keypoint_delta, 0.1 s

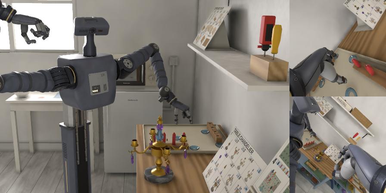R -425 140 1343, 32 94 10, 90 -34 27, 13, tips 18 27 107, 18 67 108, 6 43 74, -10 40 66, -22 39 60. L 249 674 1893, 18 98 -10, -85 21 48, 55, tips 16 2 125, 15 -93 126, 6 -44 73, -10 -40 65, -21 -39 59. Base. Camera 829, 0 26 97, 100 -1 0

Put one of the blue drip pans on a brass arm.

R500500500504498501496502499t500500500i500500500m500500500r500500500l500500500 L494539531480495508477512517t500498500i500500500m500500501r500500501l500501501 B500500500
